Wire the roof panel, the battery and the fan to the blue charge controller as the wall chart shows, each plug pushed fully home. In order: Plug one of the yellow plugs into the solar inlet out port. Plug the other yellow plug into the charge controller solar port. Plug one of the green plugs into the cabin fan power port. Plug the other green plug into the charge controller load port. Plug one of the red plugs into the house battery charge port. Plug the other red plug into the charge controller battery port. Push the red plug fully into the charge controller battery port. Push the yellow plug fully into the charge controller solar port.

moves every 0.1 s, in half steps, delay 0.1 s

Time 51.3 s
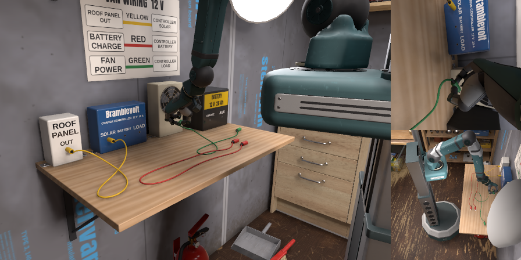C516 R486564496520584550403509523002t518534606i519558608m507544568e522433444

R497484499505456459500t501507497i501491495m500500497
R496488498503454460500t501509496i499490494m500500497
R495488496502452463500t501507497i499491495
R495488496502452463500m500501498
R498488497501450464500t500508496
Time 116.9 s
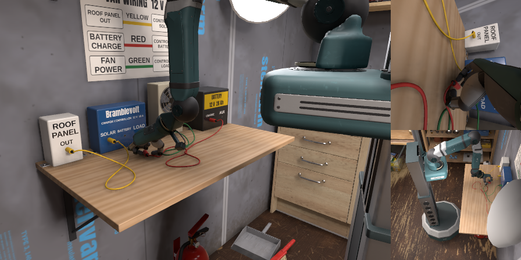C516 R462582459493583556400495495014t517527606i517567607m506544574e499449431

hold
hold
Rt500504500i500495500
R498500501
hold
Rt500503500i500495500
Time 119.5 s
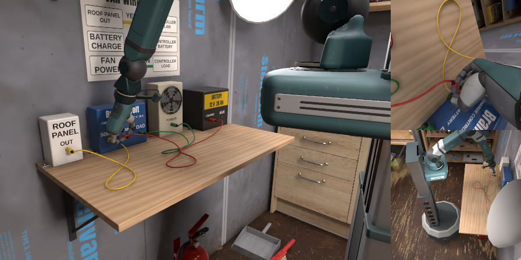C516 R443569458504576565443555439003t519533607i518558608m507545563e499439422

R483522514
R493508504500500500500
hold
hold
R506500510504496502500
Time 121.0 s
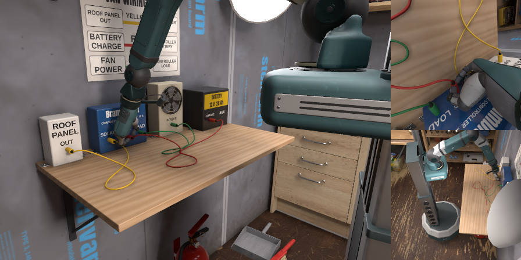C516 R445572472497570571448560439003t519533607i519558609m507545563e500443428

R494500506
R494500506
R494500506
hold
hold
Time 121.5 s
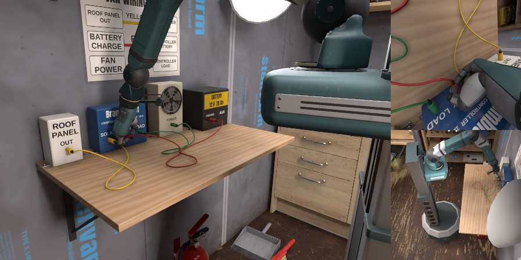C516 R444572473497570571449560439003t519534607i519558608m507545563e500444429

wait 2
R494500506500500500500
R494498509
R492498510
R491498513
hold
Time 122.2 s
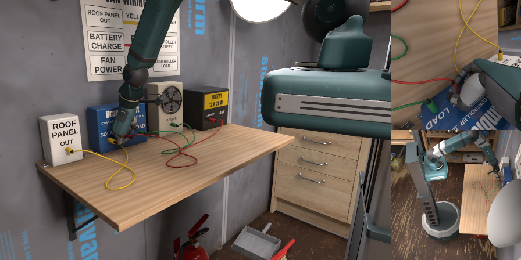C516 R443571473497570571450560438003t520534607i519558608m507545563e500444429

hold
hold
R501500502
R512498492
R524494478
R528482466497502499500
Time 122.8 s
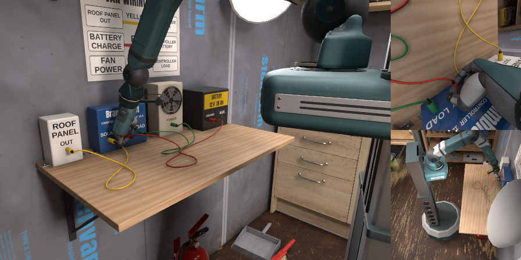C516 R444571473496570572449560438003t519534607i519558609m507545563e500443429

R513464465494506499500
R492448472492510498500
R480442480492512498500
R479446482492510498500
R485456484493508497500
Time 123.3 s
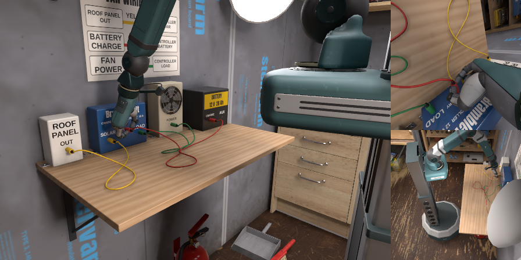C516 R445562465501573568446558439003t519534607i519558609m507545563e503434423

R488470489496506498500
R494484494
hold
R500498500500500500500
hold
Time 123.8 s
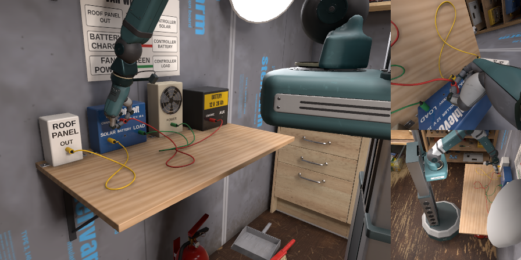C516 R443555463504575566444556439003t519534607i519558609m507545563e505431421

R500502500
R503512505500498500500
R506524510503496501500
R508536516506494501500
R510542520506494501500
R514546522506494501500
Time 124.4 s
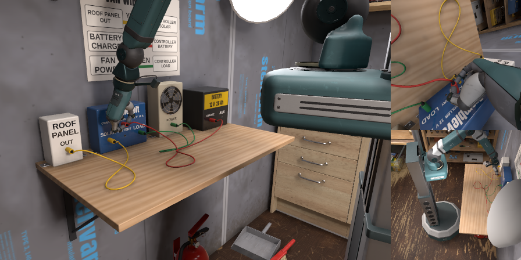C516 R444561465502574567446557439003t519534607i519558609m507545563e503435424

R514546522506492501500
R510542520506492501500
R505534518506494501500
R499524517
R492510517503498501500
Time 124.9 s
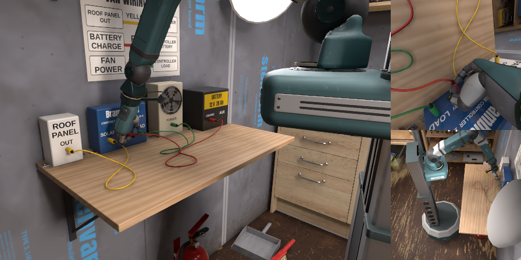C516 R446570470498571571449560438003t519534607i519558609m507545563e501441427

R491504513
R491500508
R492500505
R493500507
R494500506
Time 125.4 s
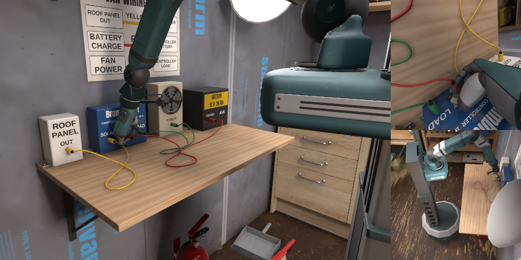C516 R444572473497570571449560439003t519534607i519558609m507545563e500443429

R494498506
hold
hold
hold
R497500507
R494500509
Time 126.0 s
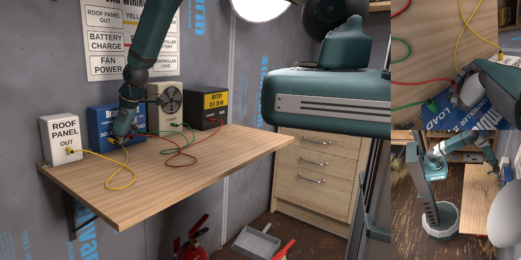C516 R444572473497570571449560438003t519534607i519558609m507545563e500444429

R492498510
R491498513
hold
hold
R492498510
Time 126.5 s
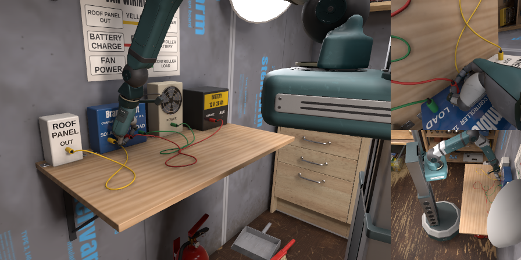C516 R443572474497570571450561438003t519534607i519558608m507545563e500444429

hold
hold
R494498509t500514492i502486491m500499502
R497498507t499504498i500497497m500500506
Rt498496499i499506499m500499510
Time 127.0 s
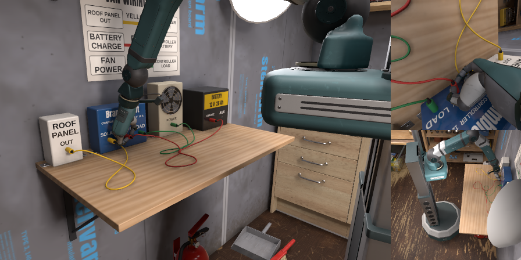C516 R443571474497570571450561438003t519534607i519558608m507544564e500444429

Rt498495500i499507499m500499509
Rt498494501i498507500
R498498504t499497500i498505500
R499500503502500503500
R501502502505500508500
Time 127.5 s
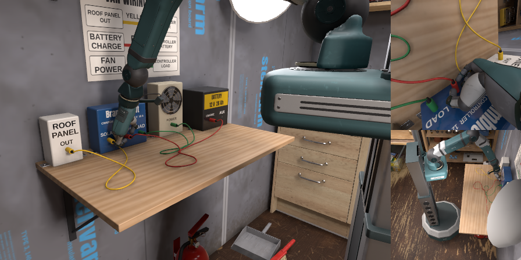C516 R443571474497570571450561438011t517528607i518566608m507543574e500444429

R504504502508500512500t500501500i499500500
R504504502506500510500i499499500
R504504502504500507500
Ri499499500
Ri499499500
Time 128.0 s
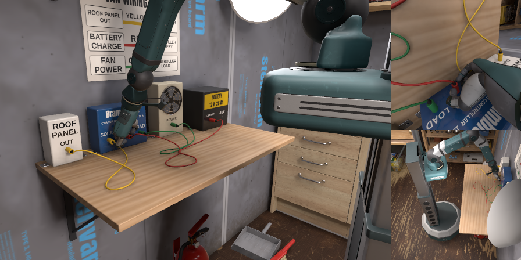C516 R443572474490566575446560441011t517529606i517567608m507543574e500443429

Ri499498500
hold
hold
hold
Rt501504500i501495500
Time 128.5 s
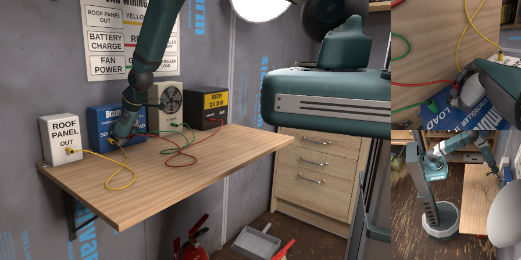C516 R443572474491566575446560441010t517529606i517565608m507543574e500443429

R501500502
Ri501495500
R499500503t500502500i500495500
Rt500502500i500499500
Rt500501499i501496498
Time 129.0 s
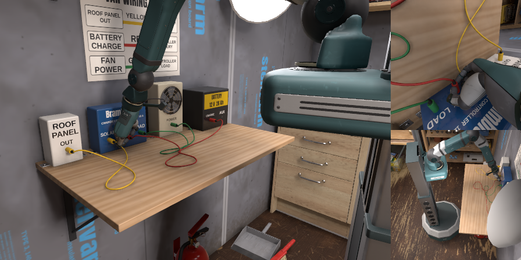C516 R443572474491566575446560441004t518533606i518560608m507543574e500443429

Rt501510495i502489494m500500497
Rt502516490i504483489
Rt502518490i504482489m500500497
Rm500500497
Rm500500497
